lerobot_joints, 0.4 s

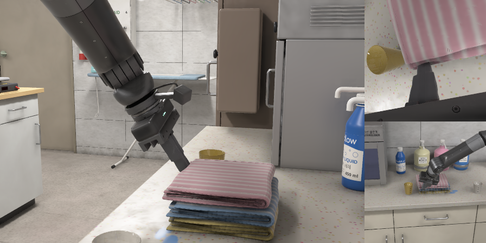R joints 58 49 50 90 -78 52 -61, 679 -369 59, 26 -46 -85, -96 0 -29, 0. Camera -72 -562 278, 95 25 -17, 25 -97 1
{"j1.pos": 57.5, "j2.pos": 49.1, "j3.pos": 50.3, "j4.pos": 89.9, "j5.pos": -78.4, "j6.pos": 52.5, "j7.pos": -61.1, "grip.pos": 0}

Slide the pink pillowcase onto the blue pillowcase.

{"j1.pos": 58.7, "j2.pos": 48.6, "j3.pos": 50.2, "j4.pos": 90.5, "j5.pos": -78.2, "j6.pos": 51.8, "j7.pos": -61.9, "grip.pos": 0}
